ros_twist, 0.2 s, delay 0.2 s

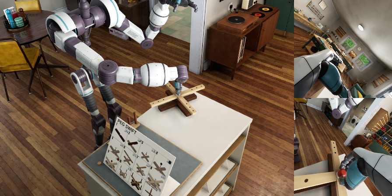R 695 191 116, 2 -3 -100, -54 84 -3, 21, tips 21 38 152, 35 82 154, 9 78 153. L 518 488 562, 68 -72 -12, -73 -68 -3, 119, tips 21 14 152, 30 -130 154, 6 -130 154. Base. Camera 1613 -1044 1329, -54 55 -64, 74 67 -6

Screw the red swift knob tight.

right_twist: {linear: {x: -0.002, y: -0.005, z: 0.000}, angular: {x: 0.03, y: -0.02, z: -1.22}}
right_gripper: {position: 0.006}
right_thumb: {thumb_x: 0.000, thumb_y: 0.000, thumb_z: 0.000}
right_index: {index_x: 0.000, index_y: 0.000, index_z: 0.000}
right_middle: {middle_x: 0.000, middle_y: 0.000, middle_z: 0.000}
left_twist: {linear: {x: 0.000, y: 0.000, z: 0.000}, angular: {x: 0.00, y: 0.00, z: 0.00}}
left_gripper: {position: 0.119}
left_thumb: {thumb_x: 0.000, thumb_y: 0.000, thumb_z: 0.000}
left_index: {index_x: 0.000, index_y: 0.000, index_z: 0.000}
left_middle: {middle_x: 0.000, middle_y: 0.000, middle_z: 0.000}
cmd_vel: {linear: {x: 0.000, y: 0.000}, angular: {z: 0.00}}
